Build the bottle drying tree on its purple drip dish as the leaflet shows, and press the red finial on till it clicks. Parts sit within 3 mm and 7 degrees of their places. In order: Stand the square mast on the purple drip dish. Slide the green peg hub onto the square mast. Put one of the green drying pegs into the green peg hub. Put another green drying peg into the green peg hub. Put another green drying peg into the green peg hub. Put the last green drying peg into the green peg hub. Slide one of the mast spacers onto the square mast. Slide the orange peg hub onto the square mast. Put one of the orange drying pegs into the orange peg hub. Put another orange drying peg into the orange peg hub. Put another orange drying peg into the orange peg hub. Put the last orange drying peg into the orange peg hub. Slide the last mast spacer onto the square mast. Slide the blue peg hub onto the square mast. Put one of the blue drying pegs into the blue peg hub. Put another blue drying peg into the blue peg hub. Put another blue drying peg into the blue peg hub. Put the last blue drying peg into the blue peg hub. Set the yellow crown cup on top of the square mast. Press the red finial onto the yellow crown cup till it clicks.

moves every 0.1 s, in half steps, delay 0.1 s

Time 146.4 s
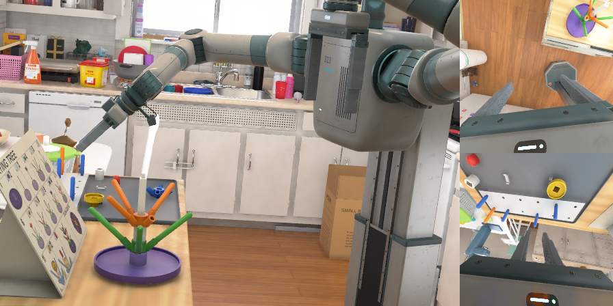C512 R402616754431572508497507400032e479541823 L552546581500600500458500591128e620511543

R467524650495540527500e535514536
R465526650495538524500
R463528646496532520500
R460532640497524516500
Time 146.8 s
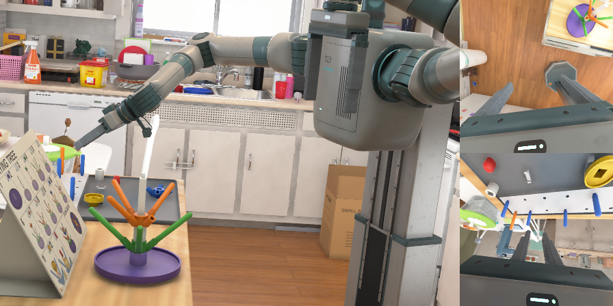C512 R396621779424562522474502403032e486544831 L552546581500600500458500591128e620511543

R455536631499516510500
R452538615
R453536587
R461530556
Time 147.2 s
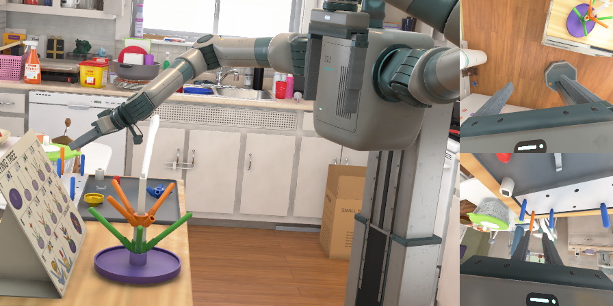C512 R387628801423558528465499406032e491546835 L552546581500600500458500591128e620511543

R472520529
R483512514
hold
hold
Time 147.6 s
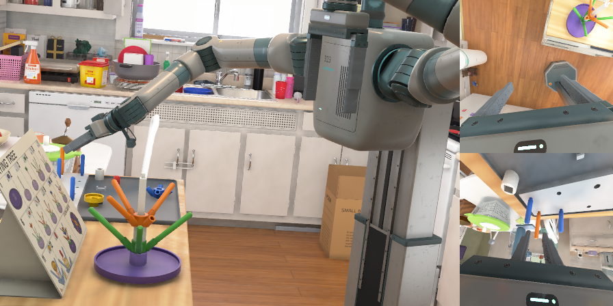C512 R383631805423558528465499406032e490547834 L552546581500600500458500591128e620511543

R502498501
hold
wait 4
R504496495
hold
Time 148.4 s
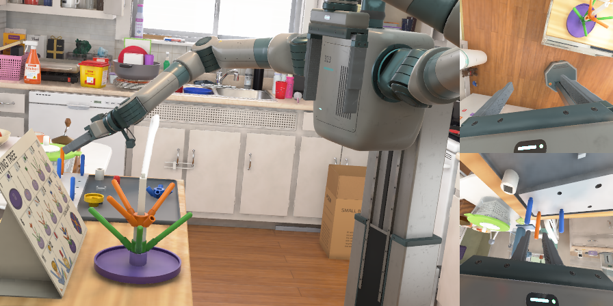C512 R383631805423558528465500406032e490547834 L552546581500600500458500591128e620511543

hold
hold
hold
R490508505
R479516508
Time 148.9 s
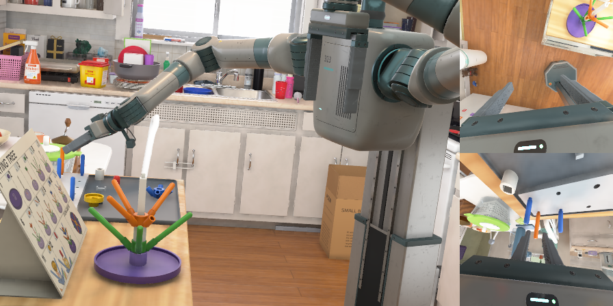C512 R383631805423558528465499406032e490547834 L552546581500600500458500591128e620511543

R468526512
R464528511
R467524511502500501500
R474518509
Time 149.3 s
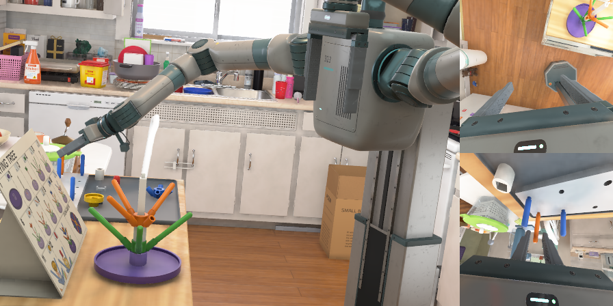C512 R377636807423558528465500406032e486550830 L552546581500600500458500591128e620511543

R485510505
hold
hold
R503498500500500500468
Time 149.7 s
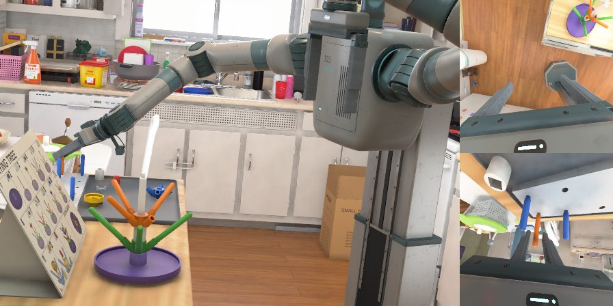C512 R375637808423557529465500406032e485551828 L552546581500600500458500591128e620511543

hold
hold
hold
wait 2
R501476498e500486503
